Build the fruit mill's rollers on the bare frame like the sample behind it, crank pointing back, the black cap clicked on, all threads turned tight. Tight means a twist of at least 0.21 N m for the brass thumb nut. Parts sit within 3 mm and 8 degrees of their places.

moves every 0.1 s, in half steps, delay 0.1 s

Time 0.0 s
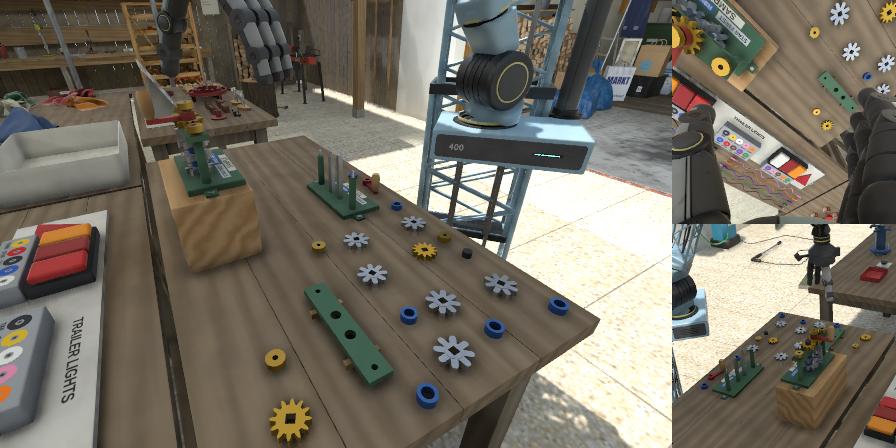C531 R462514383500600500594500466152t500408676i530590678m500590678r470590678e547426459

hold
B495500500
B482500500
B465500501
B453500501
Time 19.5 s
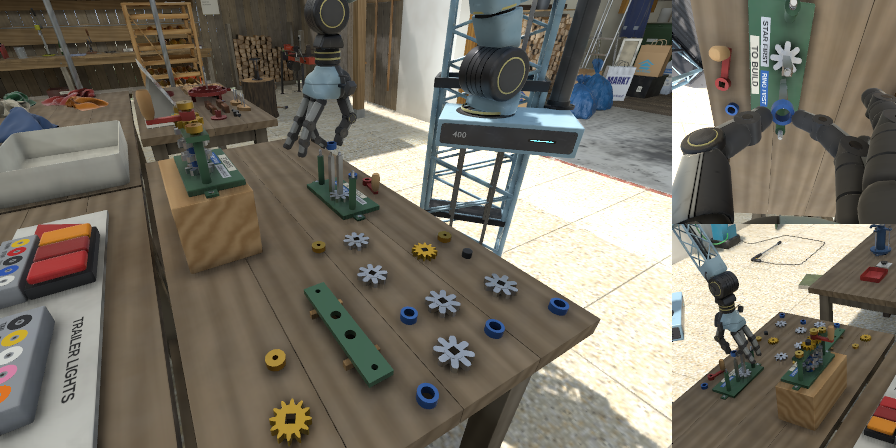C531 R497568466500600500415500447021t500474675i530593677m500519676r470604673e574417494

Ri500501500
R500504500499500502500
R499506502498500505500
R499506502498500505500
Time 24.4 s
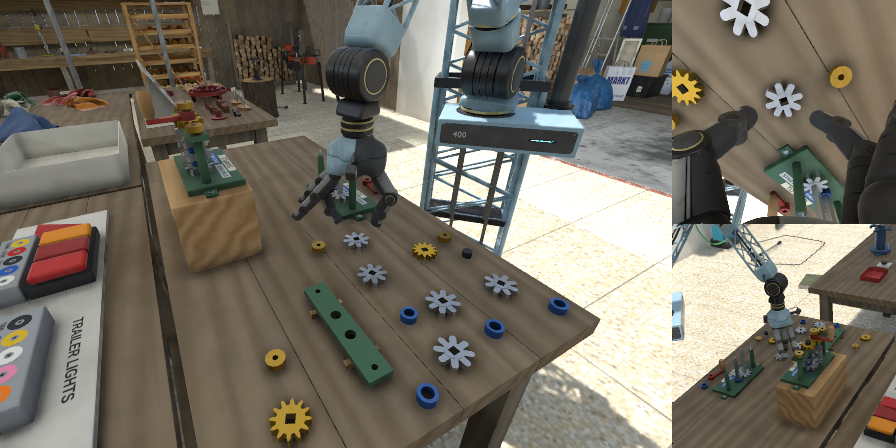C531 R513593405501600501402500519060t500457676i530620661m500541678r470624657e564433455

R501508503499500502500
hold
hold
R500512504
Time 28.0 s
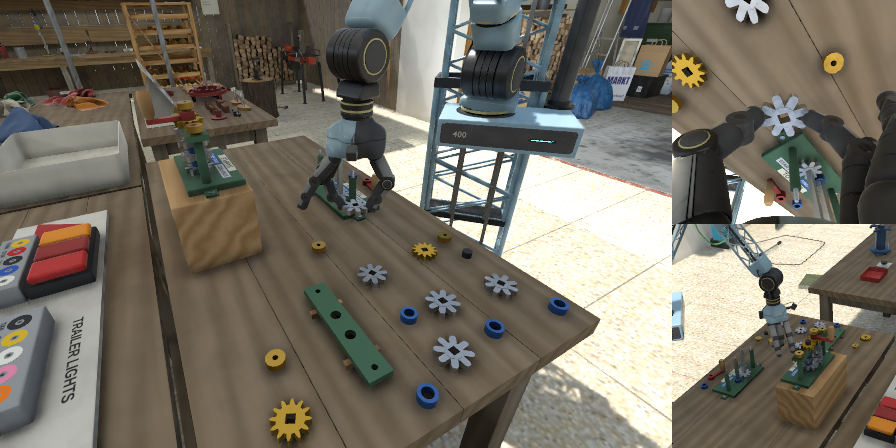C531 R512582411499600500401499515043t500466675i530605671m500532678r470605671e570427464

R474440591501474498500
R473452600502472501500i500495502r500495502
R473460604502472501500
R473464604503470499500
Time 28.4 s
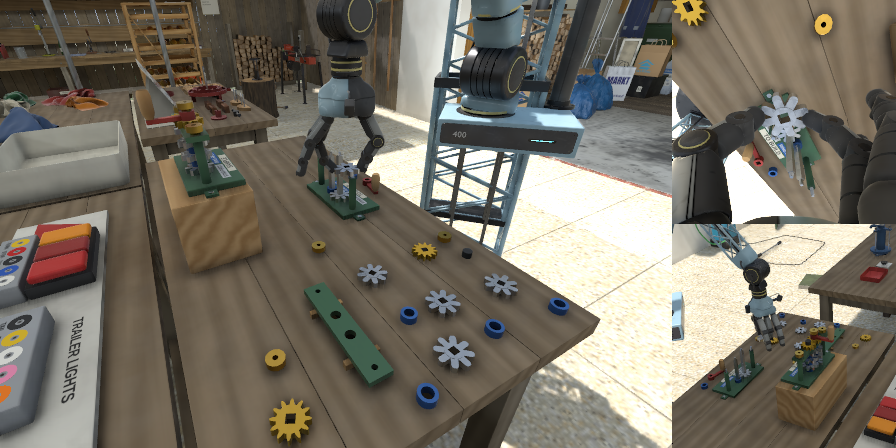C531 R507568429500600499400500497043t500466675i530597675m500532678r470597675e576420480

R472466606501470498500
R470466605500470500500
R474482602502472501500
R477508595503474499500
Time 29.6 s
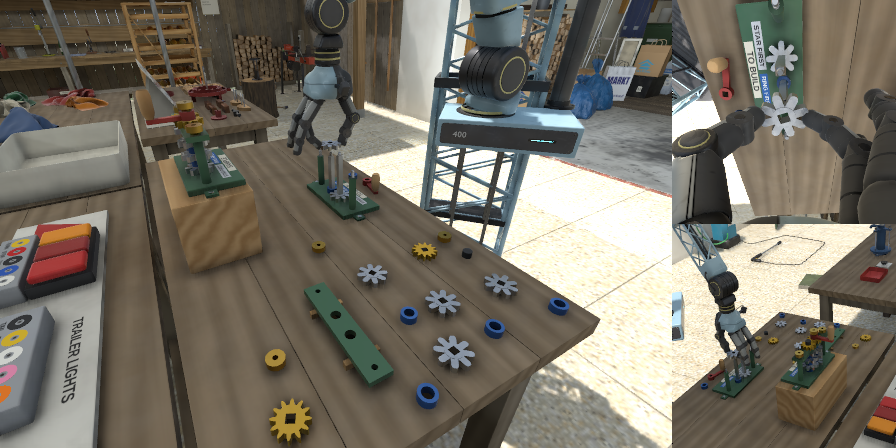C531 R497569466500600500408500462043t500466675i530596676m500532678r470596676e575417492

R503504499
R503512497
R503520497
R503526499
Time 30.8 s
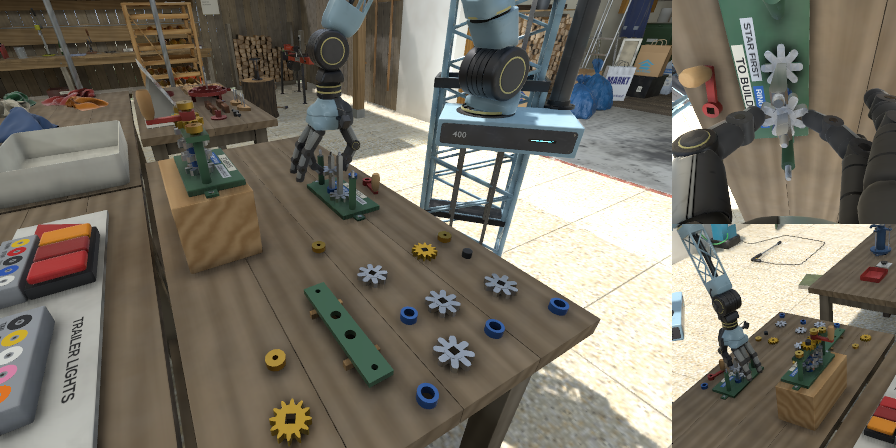C531 R498588465500600500408500462042t500466675i530596676m500532678r470596676e561424486

R500532500
R500524500
R500512500
hold
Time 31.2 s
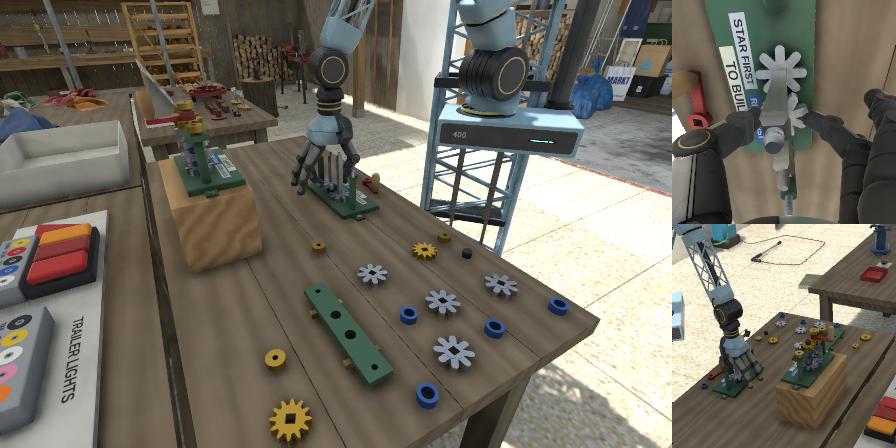C531 R498596465500600500408500462042t500466675i530596676m500532678r470596676e554427484

hold
R499500502t500511497i500499501m500484495
R499502502t500504499i500499500m500494499
Rt500499500i500500499m500501500
R500496500i500501500
R500478500t500499500i500501500m500501500
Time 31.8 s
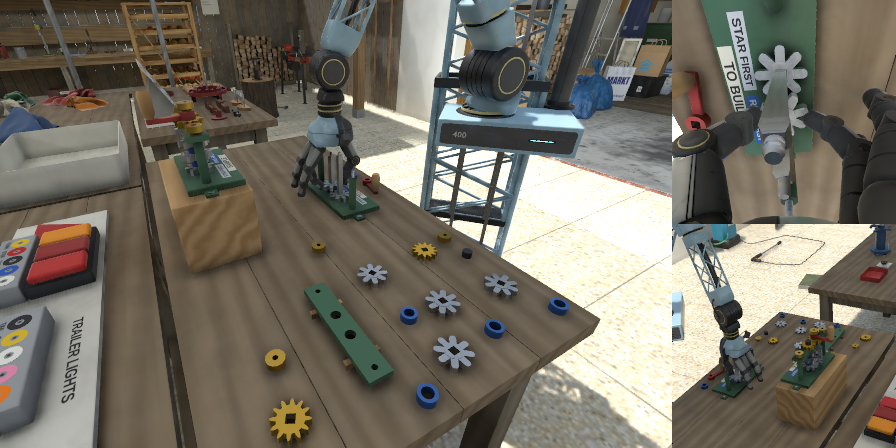C531 R498597465500600500408500462044t500465675i530595676m500532678r470596676e554428484

R500454500
R502426501t500497500i500501499m500503500r500502499
R503408503500502500500t500495500i500515492m500506500r500514492
R507400514500506500500t500495500i500520489r500520488
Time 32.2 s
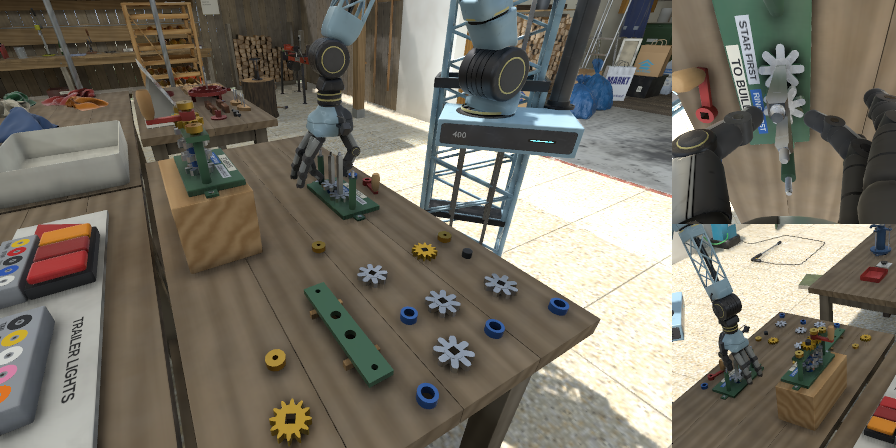C531 R498588465500600500408500462047t500464676i530596676m500534678r470596676e561424487

R514402528500512500500i500519488r500520488
R527414547501522498500i500513490r500515489
R536428562501530498500i500509492r500509493
R541444574501534498500i500506495r500504496
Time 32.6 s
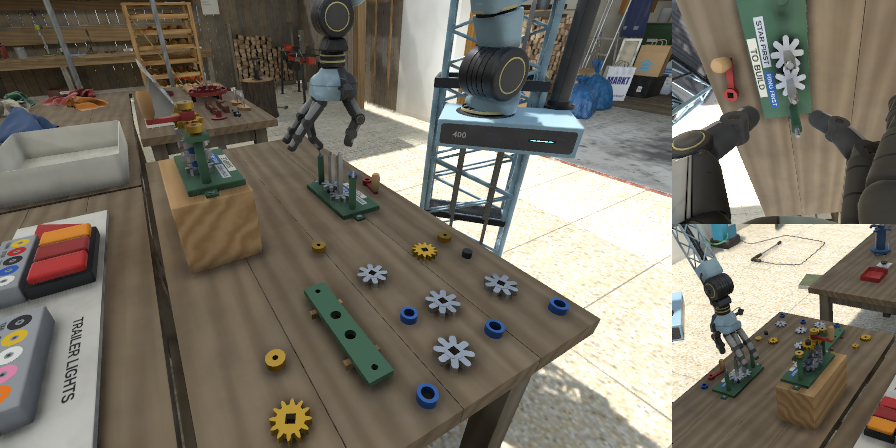C531 R501568471499600500405499470057t500459676i530618663m500539678r470620661e579416495

R542458576501536498500i500504497r500503497
R543484579501536498500r500505496
R539512575501534498500
R531552558501526498500
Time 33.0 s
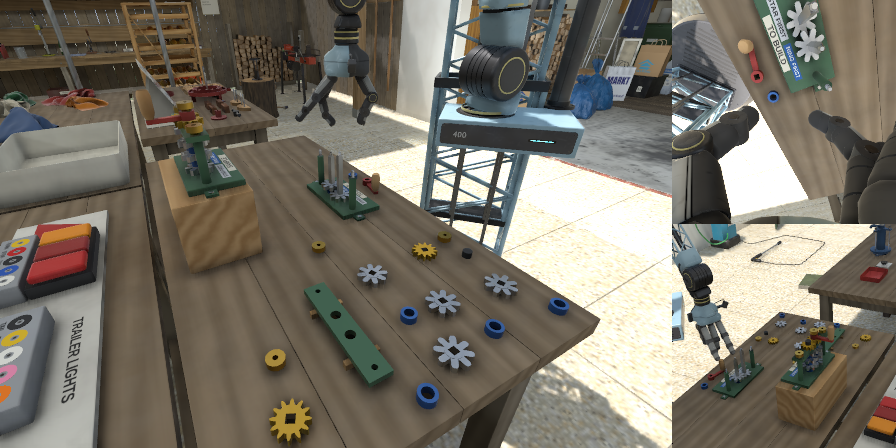C531 R509559486499600500400499495057t500459676i530625657m500539678r470620662e594413504

R521586536501518498500r500504496
R509604515
R502606505r500503497
R501600503r500504496
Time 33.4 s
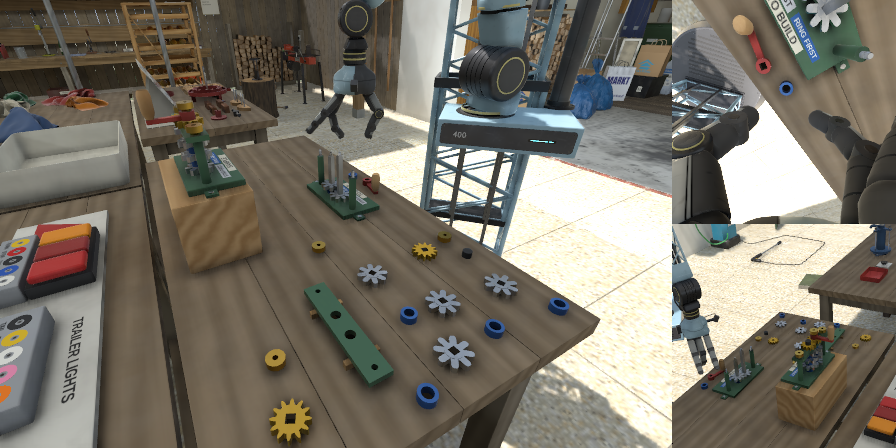C531 R514575495501600500400501509057t500459676i530625657m500539678r470622659e585414502

R502592501
R500570500501500503500e426526489
R500546500r500503497
R500520500
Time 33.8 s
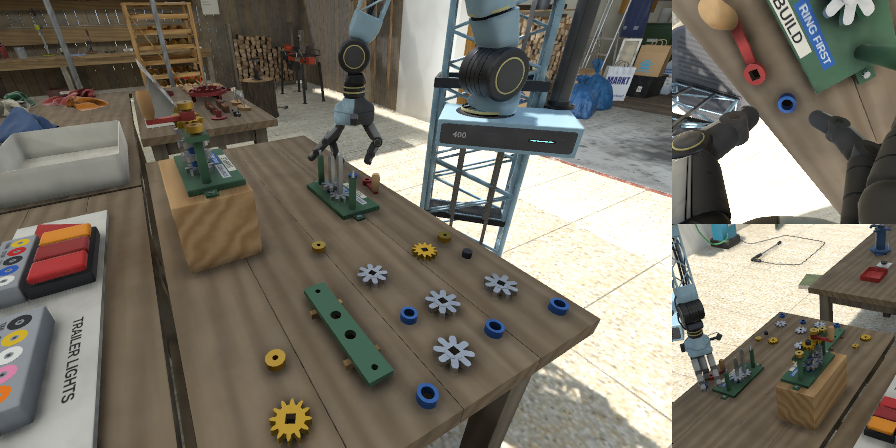C531 R514593495501600500400501509057t500459676i530624657m500539678r470622660e565420496

R501506498
hold
Rr500503497
R499502502t500501500m500499500r500504497
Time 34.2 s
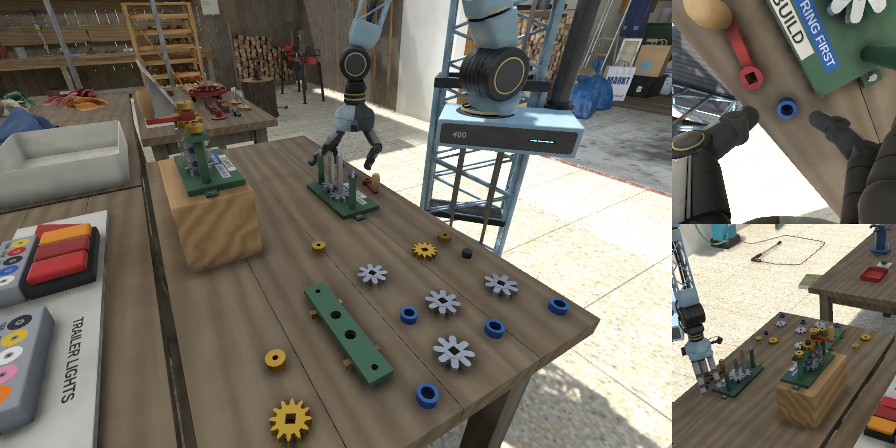C531 R514596495500600500400500509057t500459676i530624657m500539678r470621660e562422496

R497512507t500504500m500495500
R495522511
R496528509t500504500m500495500
R498526505t500504500m500495500
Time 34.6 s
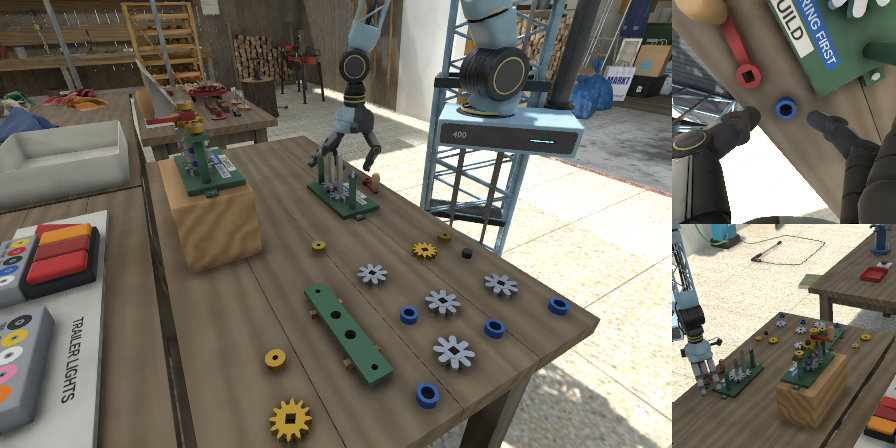C531 R514598496500600500400500509051t500461676i530624657m500536678r470624658e559423496

R499524502t500504500
R500522500m500495499r500499501
R500514500t500501500m500499500r500500499
Rt500501500m500499500r500500499
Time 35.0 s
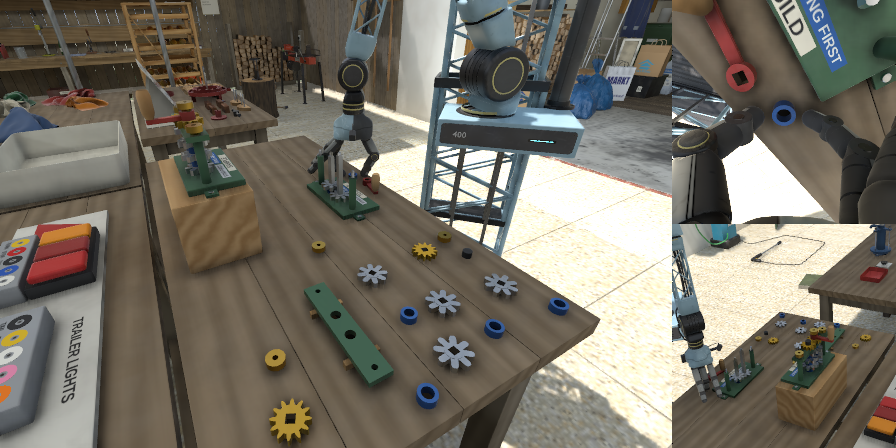C531 R513604497500600500400500509042t500465676i530624657m500531678r470624657e553426496

Rt500505499i500498502m500493498r500497502
Rt500509498i500494505m500487497r500495504
Rt500512497i500491508m500483495r500494505
Rt500514497i500492507m500484495r500492506
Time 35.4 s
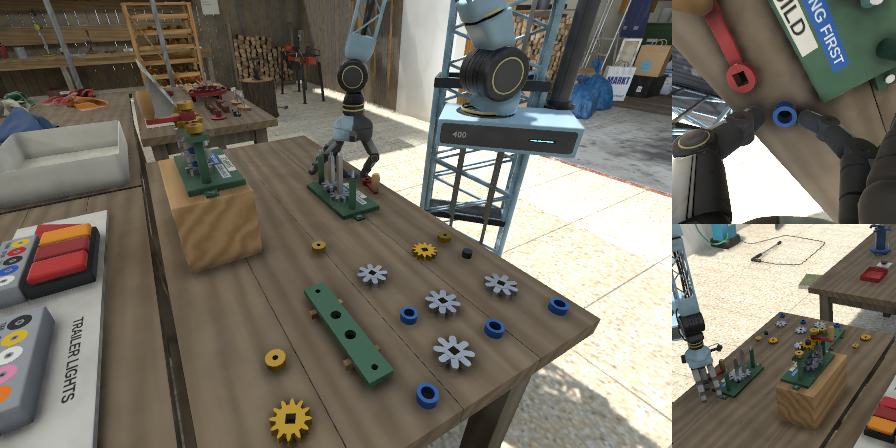C531 R513604497501600500400501509033t500468675i530622659m500524676r470621659e553426496

Rt500512497i500492506m500487496r500492506
Rt500512498i500492505r500492505
R500498500m500487496r500492505
R498480499t500512497i500499500m500486495r500492505
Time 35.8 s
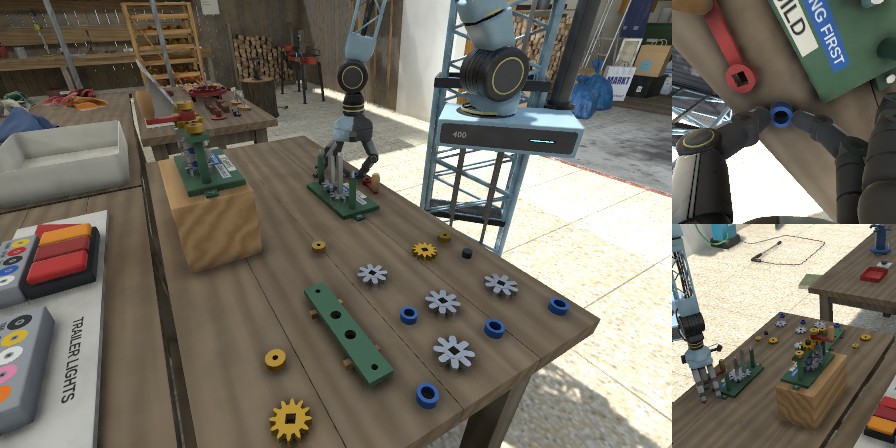C531 R513604497501600500400500509021t500473674i530609670m500518675r470612666e553426496

R500454500m500484495r500494504
R500422500r500494504
R501402498m500483494r500494504
R498392490500498500500t500512497r500494504
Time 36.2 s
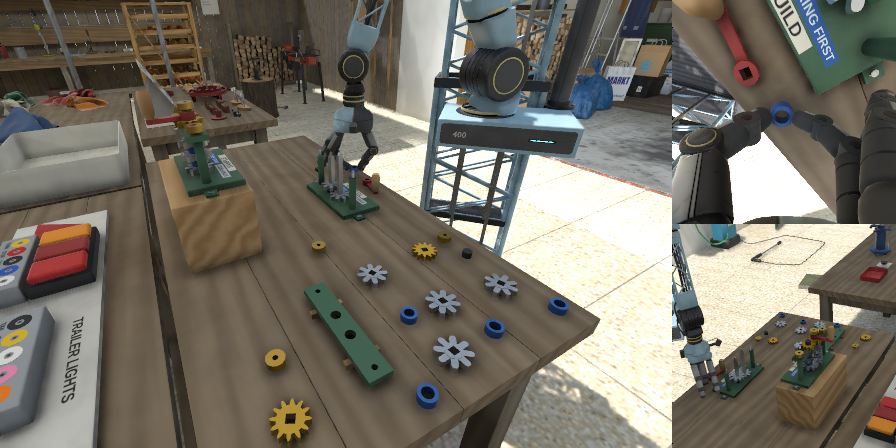C531 R513595497500600500400500509021t500475674i530602674m500519676r470604671e563421497

R495390482500494500500m500482493r500493504
R490396465501486498500
R486408443501478498500
R479430420501472498500
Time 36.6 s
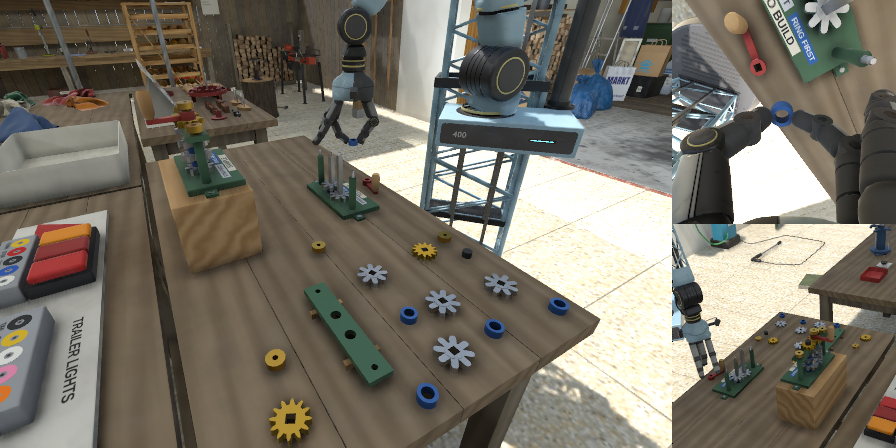C531 R512573493499600500400499504021t500475675i530602674m500519676r470597676e585414502

R477448406501466498500
R474466398501462498500
R474478396498462499500
R477490400498464499500
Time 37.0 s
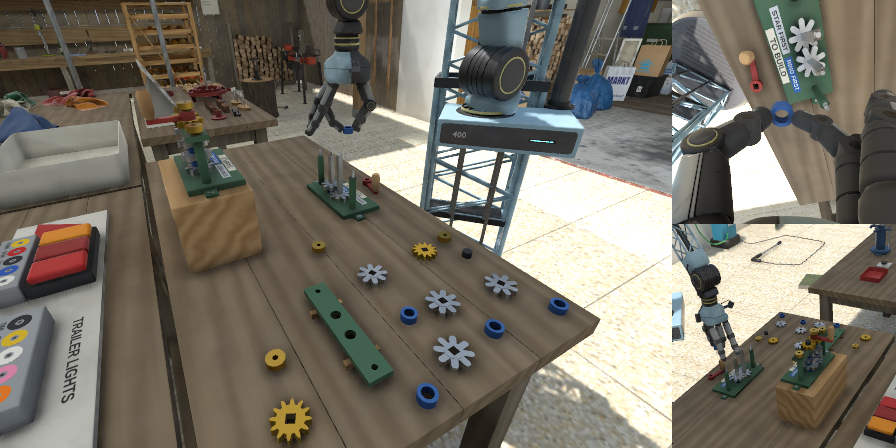C531 R508561475500600501402500481021t500475675i530602674m500519676r470596676e589413500

R478504407498466499500
R485522436498476499500
R492536468
R497526492499498502500
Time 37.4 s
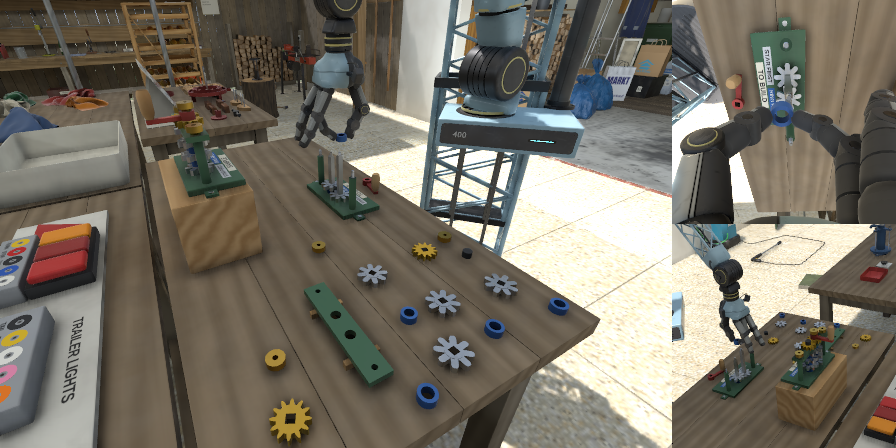C531 R504562457501600501409501459021t500475675i530602674m500519676r470596676e582416493

R500510500
hold
R501500503
hold
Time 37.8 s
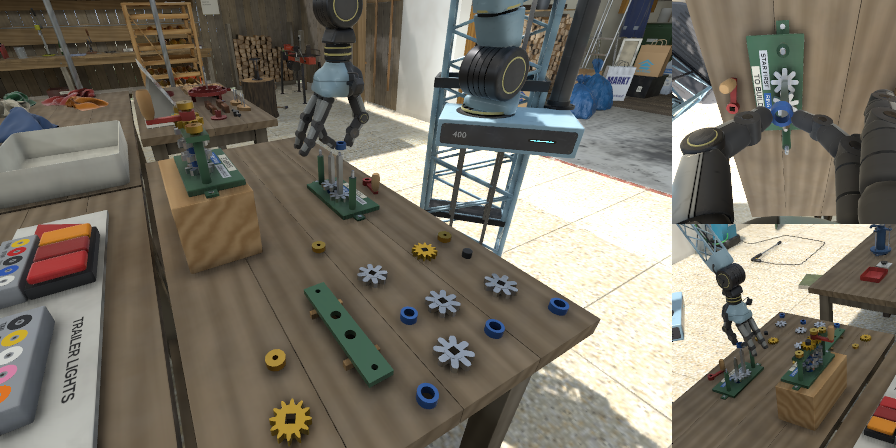C531 R504565456500600500409500458021t500475675i530602674m500519676r470595676e580416492

R498504499
R496510498
R496520498
R498528499
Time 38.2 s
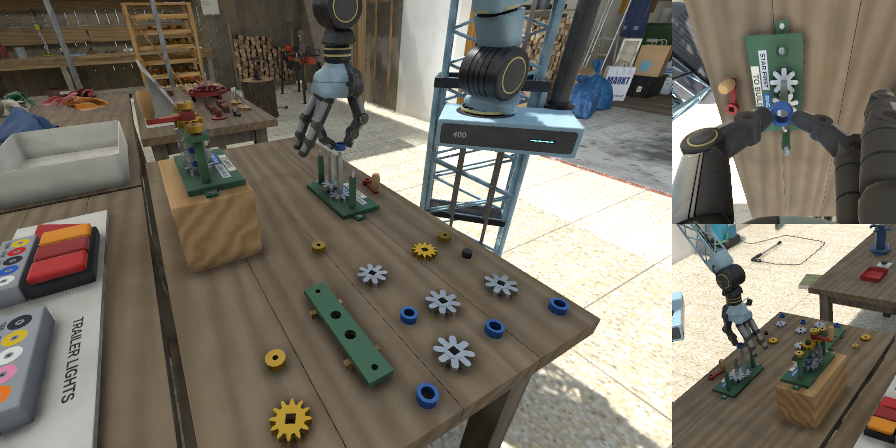C531 R503566456500600500409500458021t500475675i530602674m500519676r470595676e579417491

R499532502
R499536502
R500548500
R502560501
